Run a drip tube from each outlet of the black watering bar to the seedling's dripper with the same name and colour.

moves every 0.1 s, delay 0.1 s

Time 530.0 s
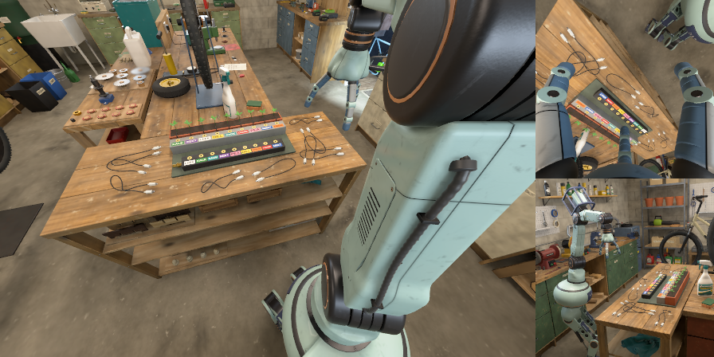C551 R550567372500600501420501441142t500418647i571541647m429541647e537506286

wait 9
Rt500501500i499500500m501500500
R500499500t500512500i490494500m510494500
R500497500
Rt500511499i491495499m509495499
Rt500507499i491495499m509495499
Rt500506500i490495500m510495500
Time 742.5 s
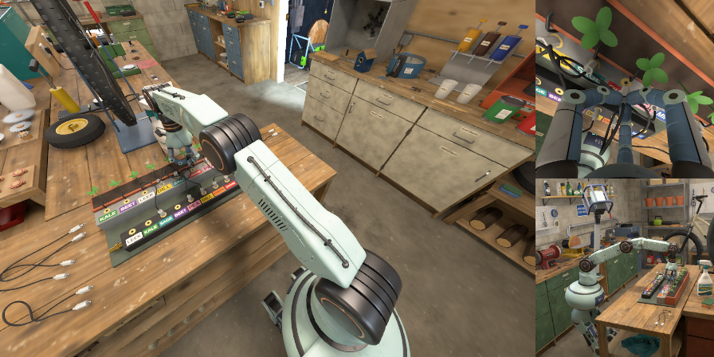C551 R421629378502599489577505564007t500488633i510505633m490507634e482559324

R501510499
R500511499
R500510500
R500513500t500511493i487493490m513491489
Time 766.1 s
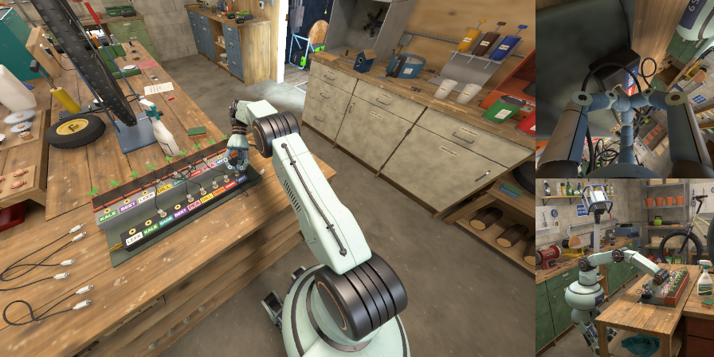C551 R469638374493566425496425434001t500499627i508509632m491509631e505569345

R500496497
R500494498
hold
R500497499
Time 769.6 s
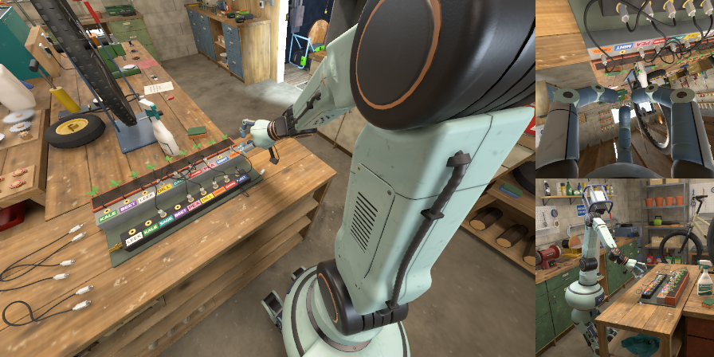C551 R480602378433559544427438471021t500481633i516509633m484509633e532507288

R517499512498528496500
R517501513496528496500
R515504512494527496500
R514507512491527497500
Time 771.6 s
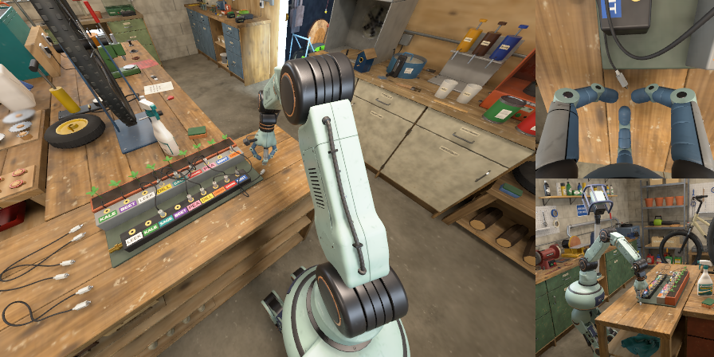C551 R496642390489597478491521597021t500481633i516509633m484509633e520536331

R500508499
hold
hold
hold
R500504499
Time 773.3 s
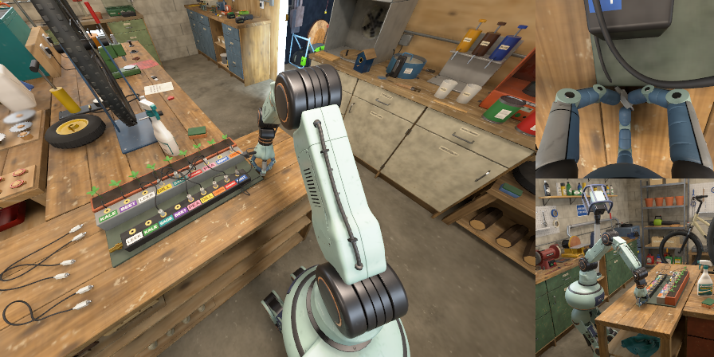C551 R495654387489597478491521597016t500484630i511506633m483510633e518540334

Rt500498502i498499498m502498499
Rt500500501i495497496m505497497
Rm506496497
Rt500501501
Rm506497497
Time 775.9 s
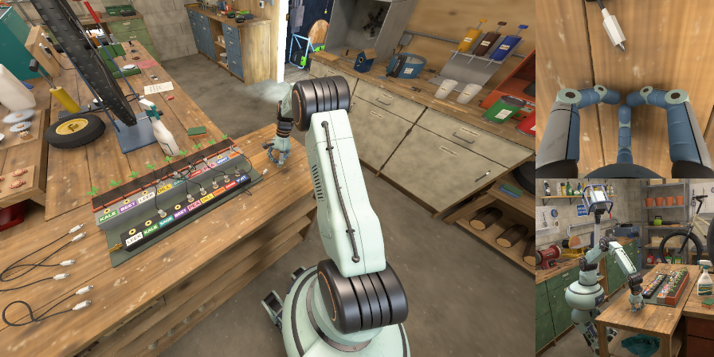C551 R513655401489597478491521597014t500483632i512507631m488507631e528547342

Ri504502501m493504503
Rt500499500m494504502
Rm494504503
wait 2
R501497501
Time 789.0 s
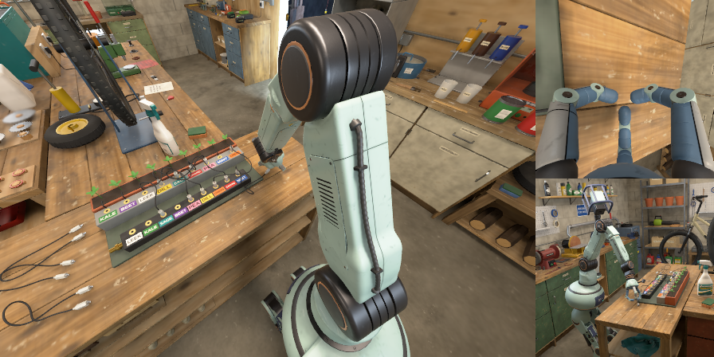C551 R509642391509582556594475522019t500481632i515508631m486508631e519519310

R497498498493473503500t500500501i501501501m498501501
R495499498492474502500
R495499499491474500500
R495500499490474498500
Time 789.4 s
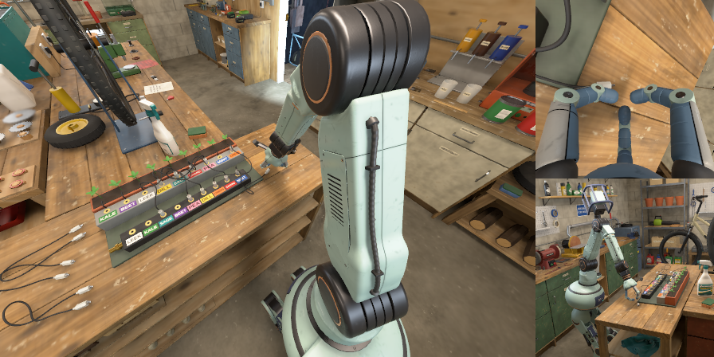C551 R506641390485588546579483559019t500482633i515509632m485509632e525517309

R496500499490474495500
R496500500491474494500
R496500500491475492500
R496500500491476491500
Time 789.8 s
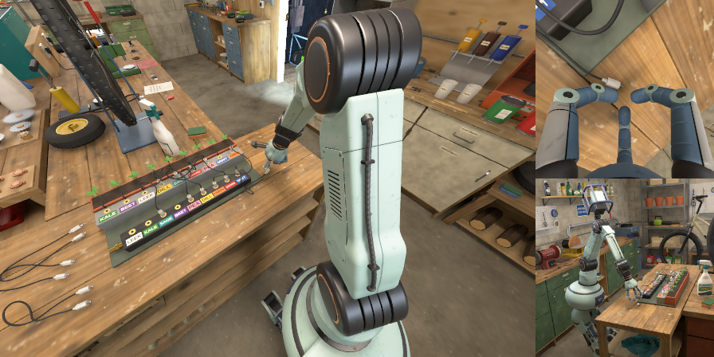C551 R504641389479595522545489589020t500481633i515509632m484509632e527520315

R496501500491477489500
R495502500491477487500
R495502500492479486500
R496503500493482486500
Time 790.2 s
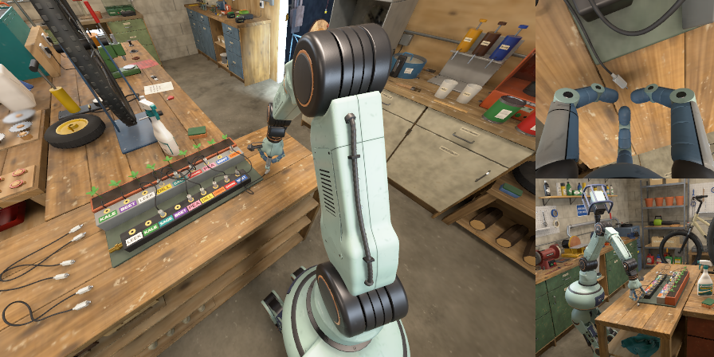C551 R502642389490599506515496599020t500481633i515509632m484509632e524524319

R497507500496489491500
R497510500498495497500
R498507499
hold
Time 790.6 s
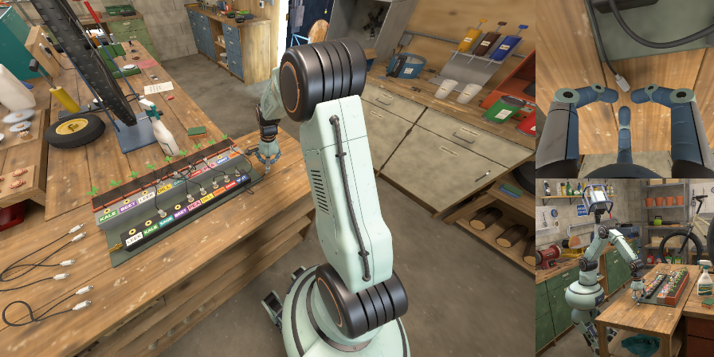C551 R501645389500600500501500600020t500481633i515509632m484509632e520528323

hold
hold
R500506500
R499512499
R498520498
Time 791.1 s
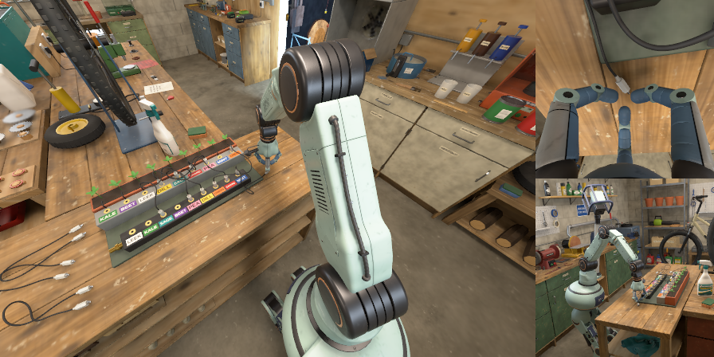C551 R501646389500600500501500600020t500481633i515509632m484509632e520529324

R498524498
R499519499
R500512500t500504501i496498501m504498501
R500510500t500501503i496498500m501500500
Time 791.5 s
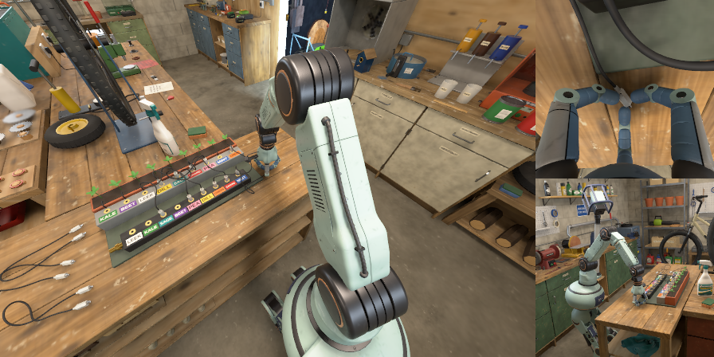C551 R500654388500600500501500600019t500484629i515509632m483509632e518532327

Ri496497500
Rt500498506i496498500m500500499
Ri500499500
hold
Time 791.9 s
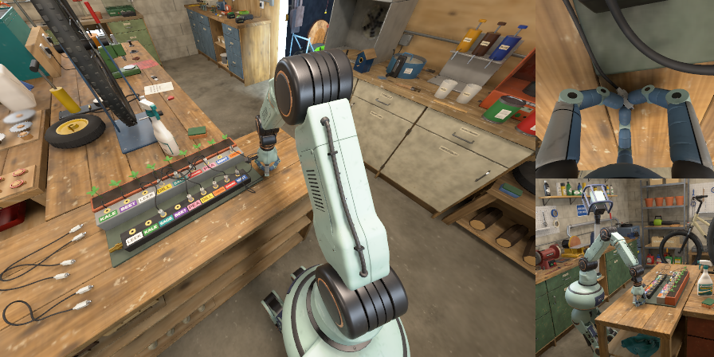C551 R500654388500600499501501600013t500490626i511507633m483510633e518532327

Rt500497507
hold
Rt500497507
Rt500493506i497499498m503498498
R500507501t500493506i494498497m506497497
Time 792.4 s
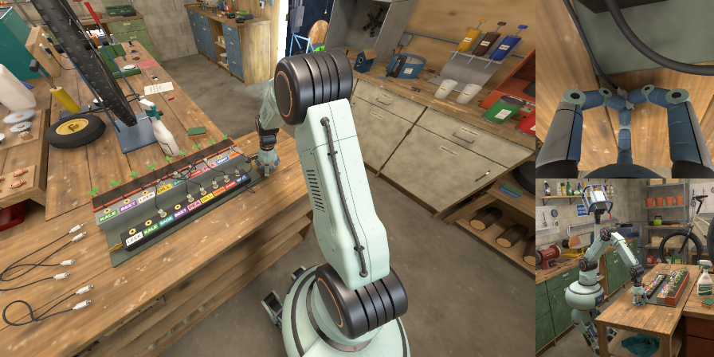C551 R500654388500600500501500600011t500493625i512506633m483510633e518532327

hold
Rt500495506i494497496m506497496
hold
hold
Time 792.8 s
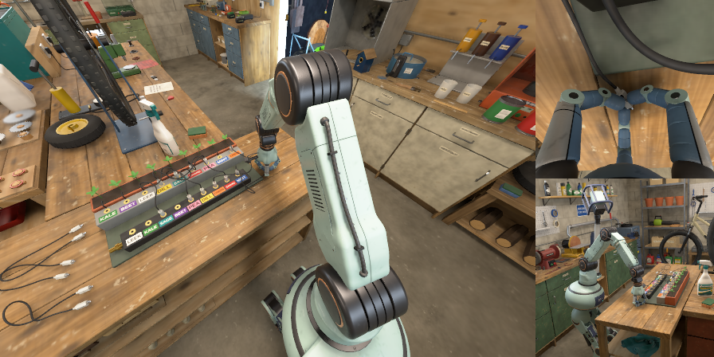C551 R500655388500600500501500600010t500491624i511506632m484508632e518533327

hold
R501506500
R503506501
R506506504
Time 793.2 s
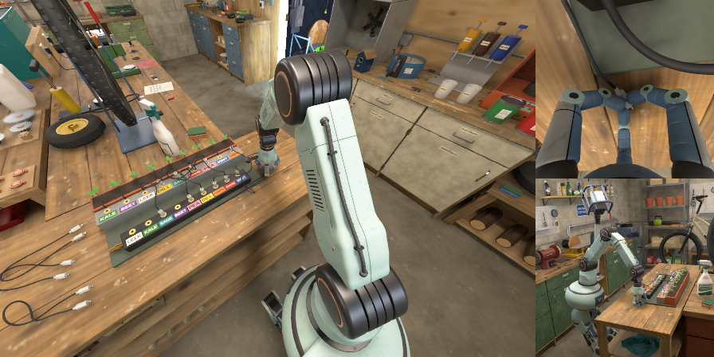C551 R500655388500600500501500600010t500492624i511505632m484508632e518533328

R512506508
R518506512
R522506515
R522506515
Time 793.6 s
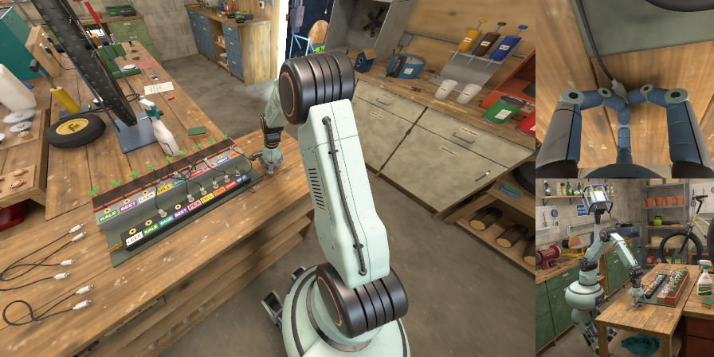C551 R506655392500600500501500600006t500491624i511505632m489506628e520534329

R521506515m500500501
R519506514m500500501
R514502511t500499503i498499500m501500501
R508498507t500501500i498499500m502499500
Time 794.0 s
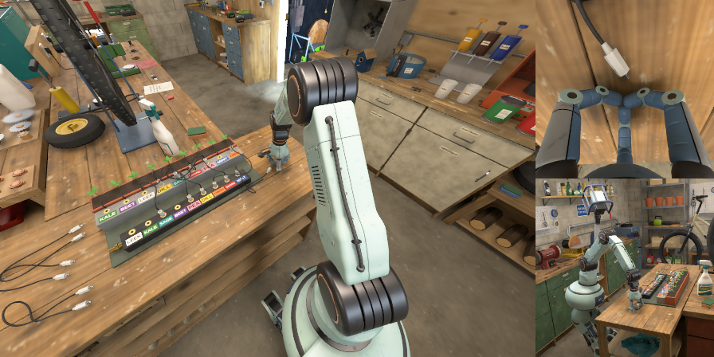C551 R514656398500600499501501600005t500487630i506503629m489506629e524537333

R504499503t500502500
Rt500499502i504502503m498501503
Ri503502502m498501502
Rt500499502i504502503m498501503
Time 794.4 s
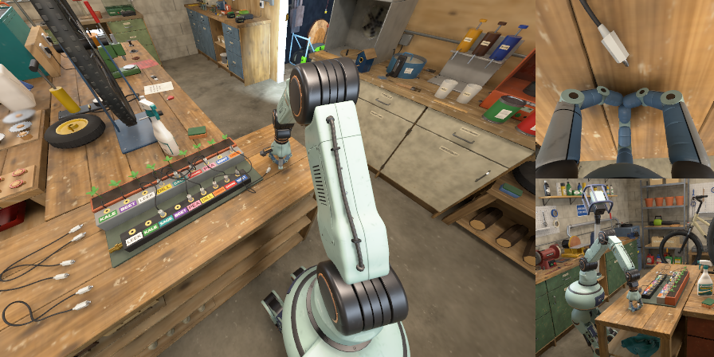C551 R515656399500600500501500600006t500488632i507504631m489506631e525537333

Rt500500501i501501501m500500501
R500500500t500499500i502501501m499500500
Rt500496500i505503500m497502500
Rt500493500i508505500m494503500
R500500500t500493501i508505501m494504501
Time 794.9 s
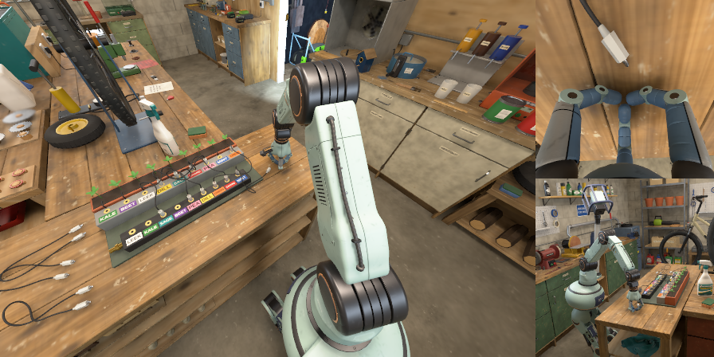C551 R515656399500600500501500600012t500485632i511506632m487507632e525537333

hold
Rt500498500
Rt500499500
Ri501500500
hold
R500500500
R500495500
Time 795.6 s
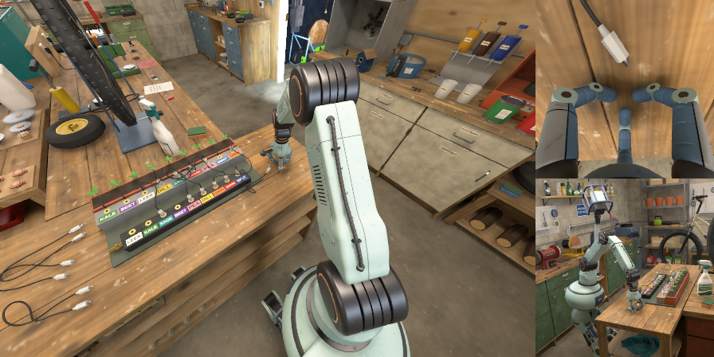C551 R515656399500600500501500600025t500479633i518510633m483510633e525537333

R500489500
R500479500502502502500
R501468500504505505500
R501467499507511508500
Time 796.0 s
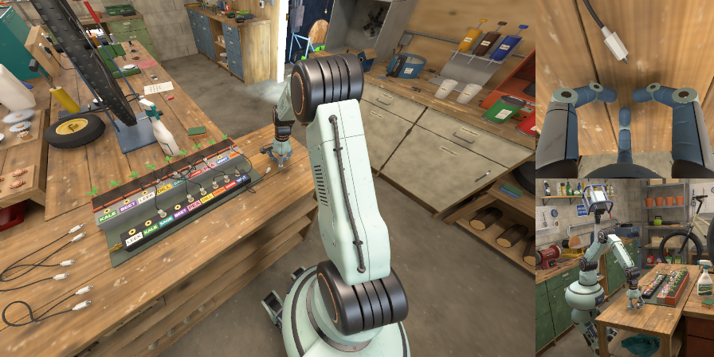C551 R515651399499600501502499600025t500479633i518510633m482510633e526534331

R501471498510517512500
R501475498511520514500
R501477498512521514500
R499477498512521513500
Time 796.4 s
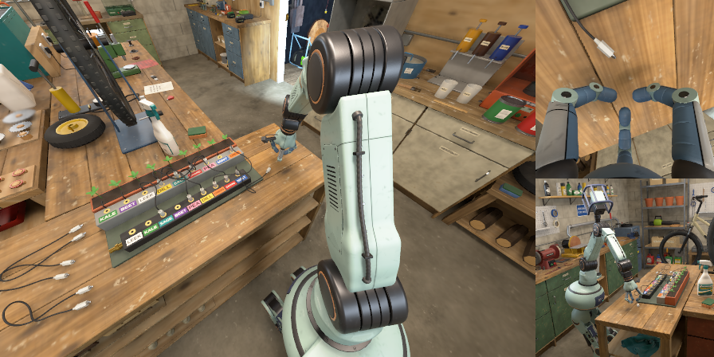C551 R515637399485597517526488596025t500479633i518510633m482511633e530523320

R497476497512522512500
R495478495512522511500
R492480493512523510500
R489482491511525509500
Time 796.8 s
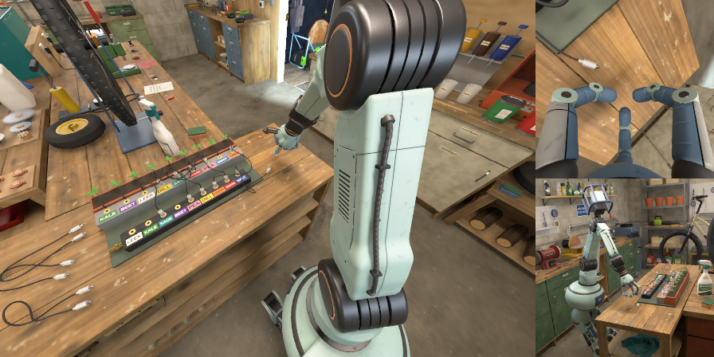C551 R514626398477587543561478576025t500479633i518510633m482511633e532513304

R484484488510525509500
R479489485508525508500
R476496481505526506500
R475502481502527504500
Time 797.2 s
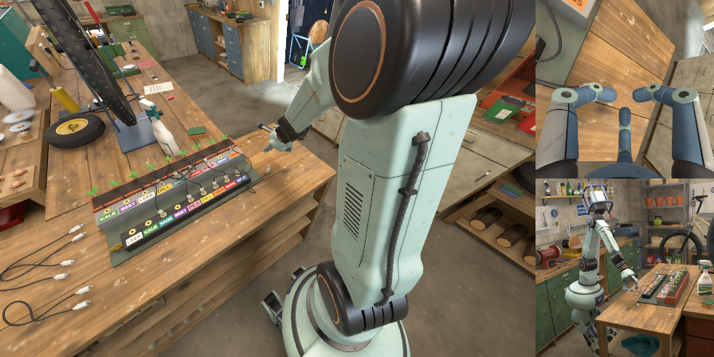C551 R507620393488578562587479544025t500479633i518510633m482511633e529509294

R477508483498528502500
R482515487496528501500
R485520491494528500500
R489523495492527499500
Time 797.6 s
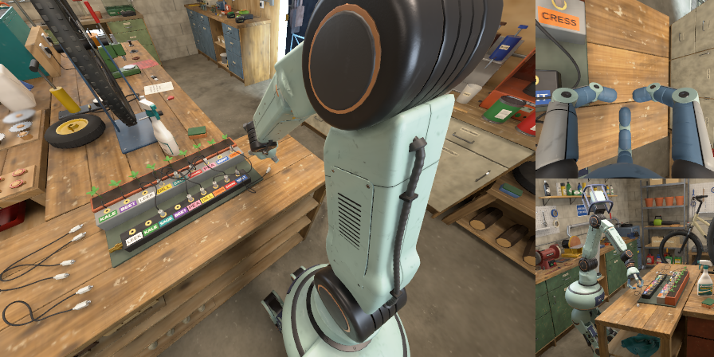C551 R499624386512579560598482505025t500479633i518510633m482511633e520512298

R493525497490527499500
R496528499490524498500
R497530500491520498500
R499526501494513499500
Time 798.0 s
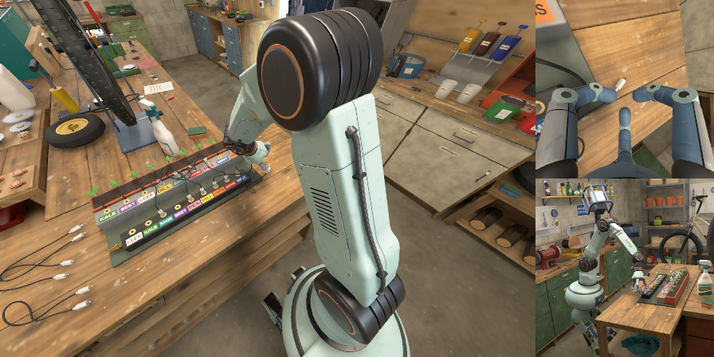C551 R497634384531585542594478475025t500479633i518510633m482511633e512519306

R500517501
R501508500499501500500
hold
hold
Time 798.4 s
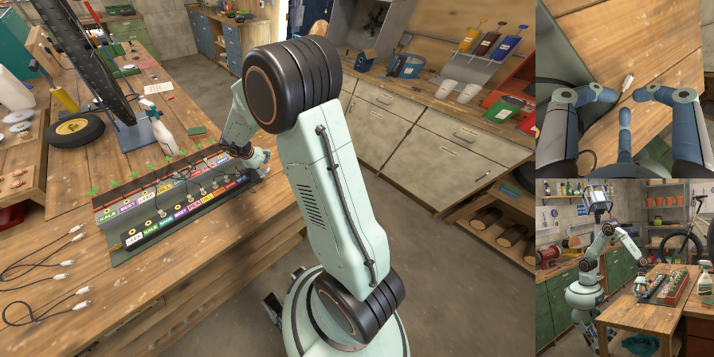C551 R497642384537587533590475465025t500479633i518510633m482511633e508525313

R503503503
R508506506
R512511510
R514515512
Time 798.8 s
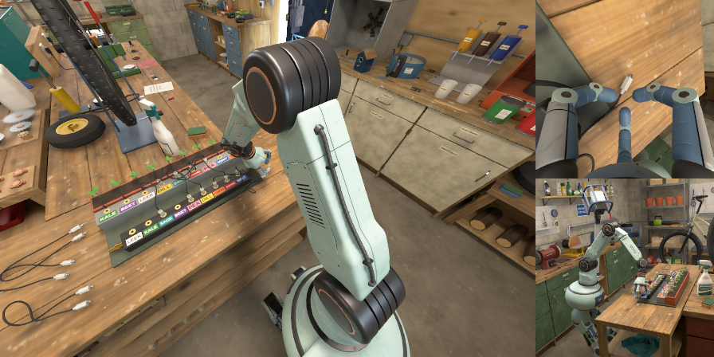C551 R498644385537587533590475465025t500479633i518510633m482511633e508526314

R510518508
R504520502500501500500
R500515499
R499510498t500505500i496498500m504497500
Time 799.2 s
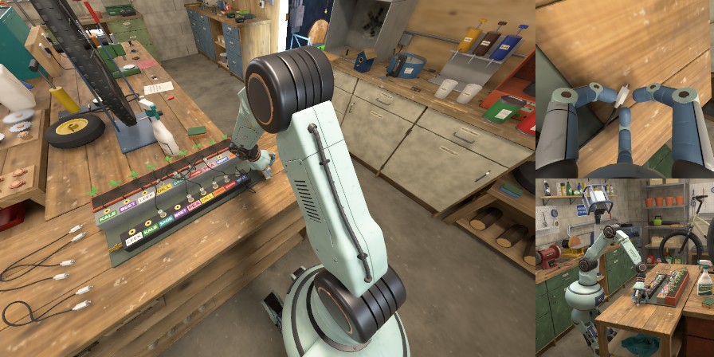C551 R502652388537587532590475464025t500479633i518510633m482511633e507531320

R500506499
Rt500505500i495498500m505497500
R500503500t500504500i501500500m504497500
R500504500t500504500i501500500m500499500
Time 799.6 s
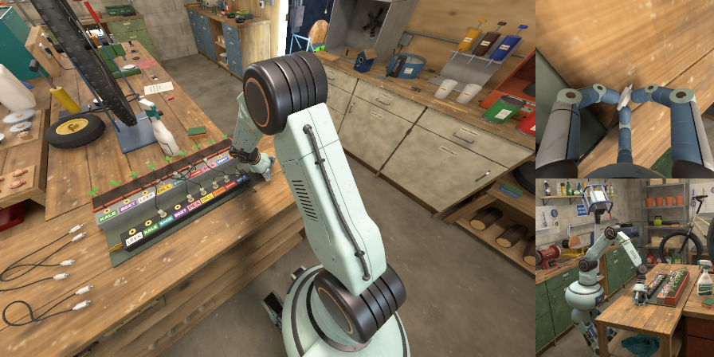C551 R502654388537587533590475464017t500485633i515509633m486508633e507531320

Rt500504500m499500500
R500504501t500501498i495498498m503497498
R500502501t500502498i494497498m505496497
R501497501
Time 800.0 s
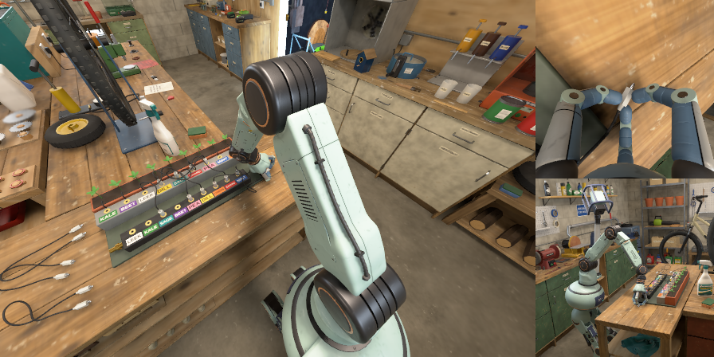C551 R502654388537587533590475464015t500487632i516509632m487509632e507532320

R501489501
R500480500i497498499
R500472500t500503498i497498499m505496497
R500468500t500504498m505496497
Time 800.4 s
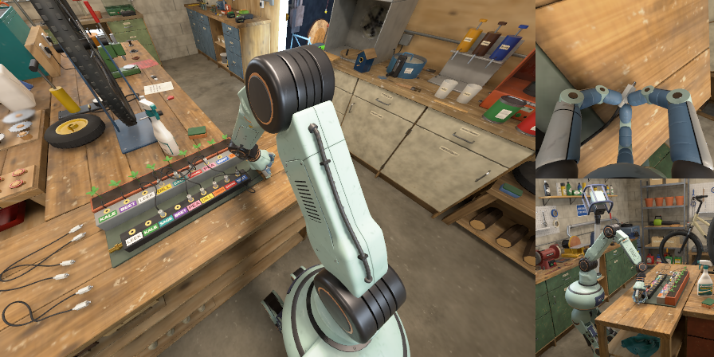C551 R502648387537587533590475464010t500487632i511506630m490507632e508529318

R500474500t500505497i497498498m505496496
R500483500500500500500t500506497i496498498m506495496
R500492500i495497497m506495496
Rt500505497m507495496
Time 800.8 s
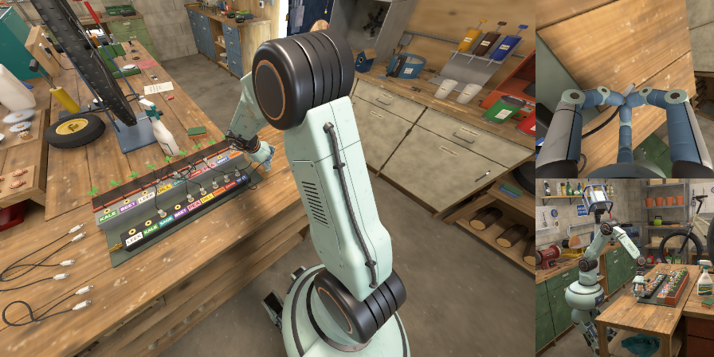C551 R502638388537587533590476464004t500490631i508505629m492506631e511524313

Rt500504498i499499500m505496497
R500500500
Rt500505497i497499499m506495495
Rt500506496i495498498m508493494
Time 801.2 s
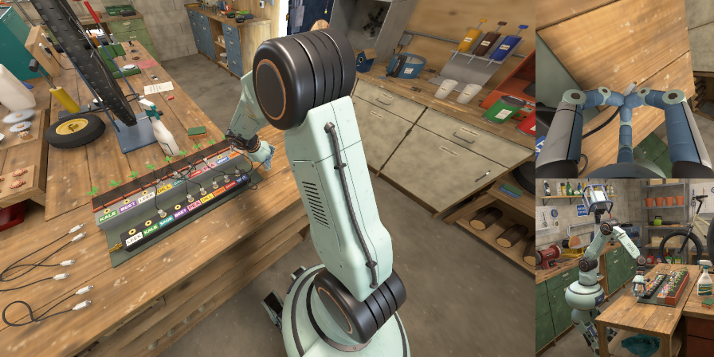C551 R502638387537587533590475464002t500490631i507504628m493506631e511523313

R500498500t500507496i495497497m509493493
R500491500501500501500
R500482500504500503500i495497497
R500469499510501508500
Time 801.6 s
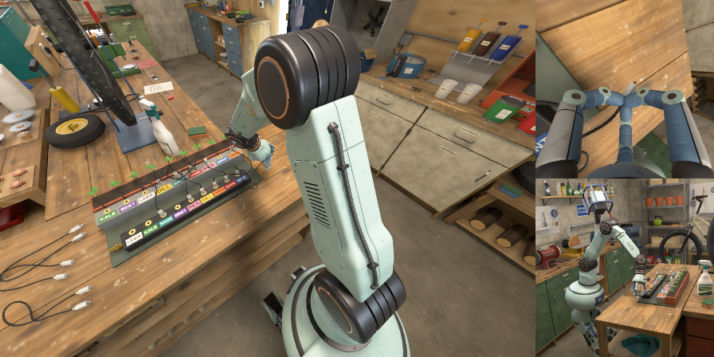C551 R502636387536587534590477464001t500491632i506503629m493506632e512523312

R500461498515501513500
R498462498518502518500
R495467499517502522500
R491470500515501525500
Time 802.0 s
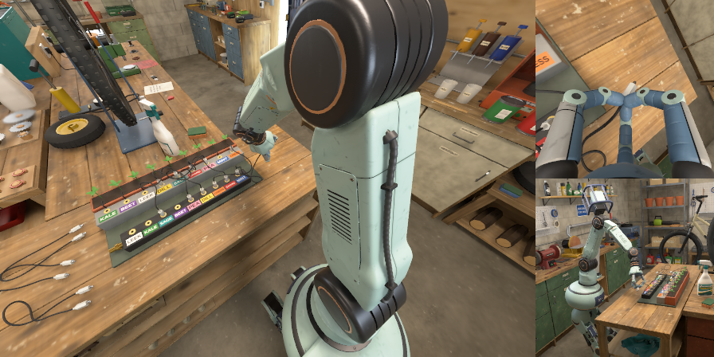C551 R501620388518583553591506460001t500491632i506503629m493506632e521513299

R489473501512501526500
R485476501508500527500
R484479501504500526500
R487487501501499518500
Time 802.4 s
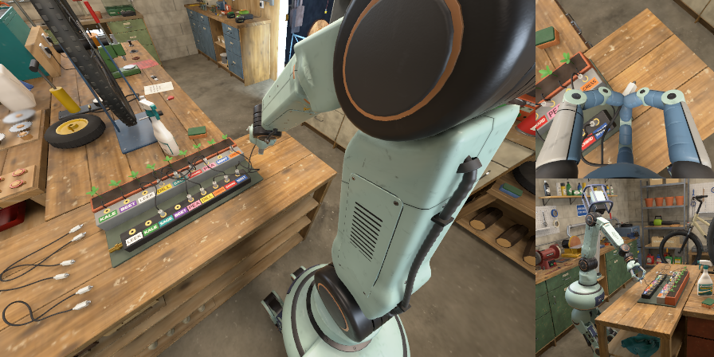C551 R493608389484573566578550463001t500491632i506503629m493506632e530507285

R491493502500499510500t500508495m510493492
R493495503500499508500
R494496501499499507500i494497496
R494498500498499506500m510492492
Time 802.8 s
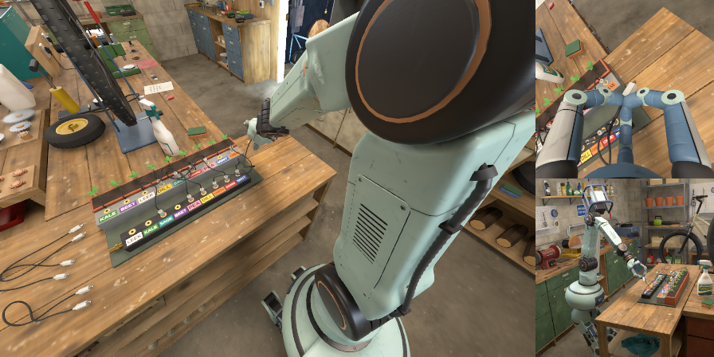C551 R490605389474570566571560464001t500491632i506503629m493506632e531506285

R494497500497499506500
R494496501497499506500
R493495502498499506500
R487495503496498510500
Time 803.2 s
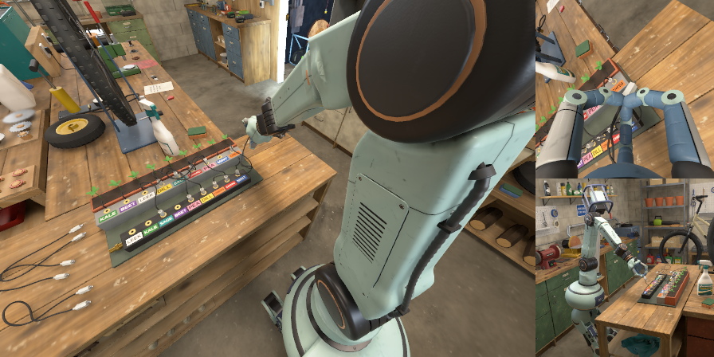C551 R487604390467570564567565463001t500491632i506503629m493506632e531506285

R476493504491496518500
R466493506486493522500
R460496508481491520500t500509494i493496495m511491491
R458500508478490517500t500510493i491495494m513490489
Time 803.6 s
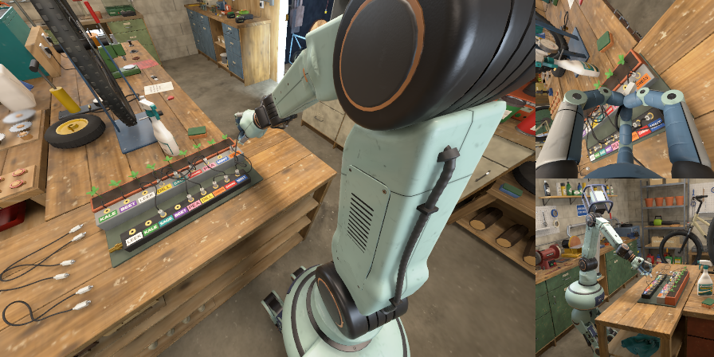C551 R475601391445567550551574456001t500491632i506503629m493506632e530508290

R459504508475489512500t500511492i490495493m514490488
R462508508474489508500i490494492
R467513507473490502500t500512492
R472518506473491497500m514489487
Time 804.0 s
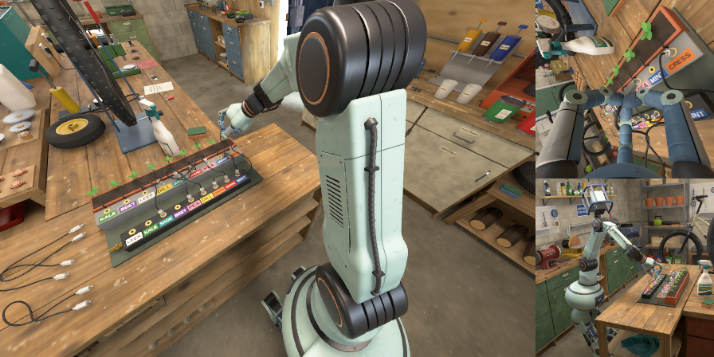C551 R456604394430571510550558436001t500491633i506503629m493506633e522520314

R476525506473492492500
R483530505478494490500
R489532503485496491500
R493526501492498495500t500509493i493496495m511491490
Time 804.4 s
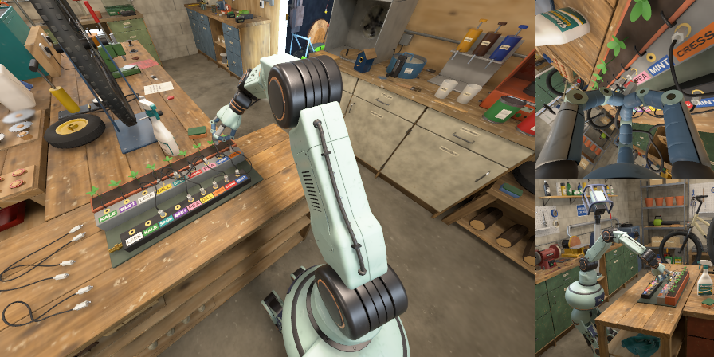C551 R448615395439577481561530427001t500491633i506503629m493507633e516535328

R497517500t500509494i493496496m511491491
R499510500
R500504500
R500501500500501500500
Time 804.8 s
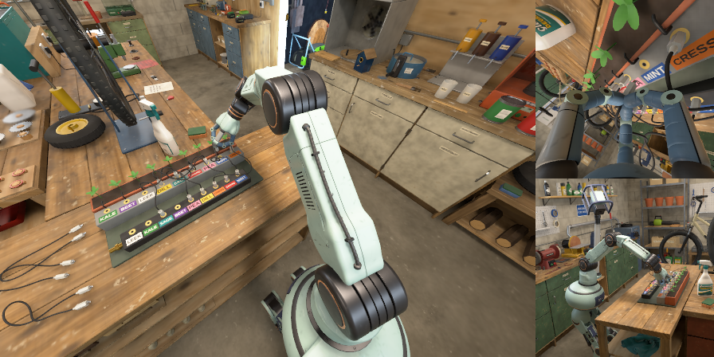C551 R447622395442578477563525426001t500491633i506503630m493507633e513542334

hold
hold
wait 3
R500505501
R500511502499500500500
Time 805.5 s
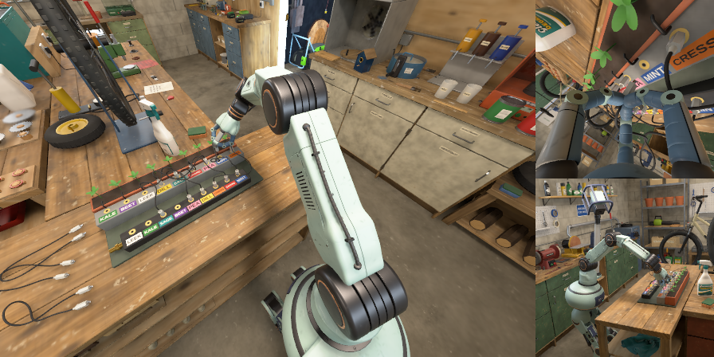C551 R447622395441578477562525426001t500491633i506503630m493507633e513542334

R499517503498500500500
R499519504
R500516502499500500500
R500510501t500510493i491495494m513490489
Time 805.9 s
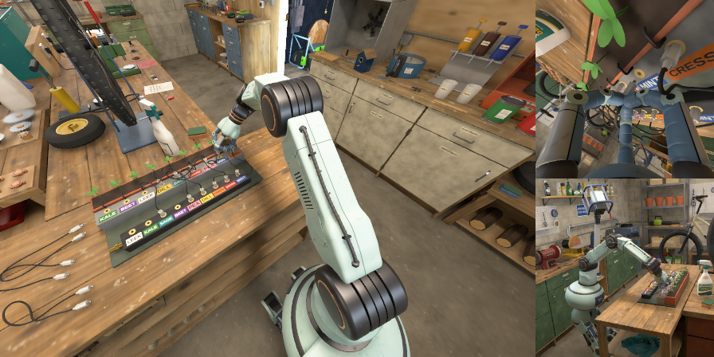C551 R447630396442577476562523425001t500491633i506503630m493507633e512547337

R500507500t500511491i490494492m514489487
R500506500t500511492i491495493m513490488
Rt500510493i492496494m512490489
Rt500511492i491495493m514490488
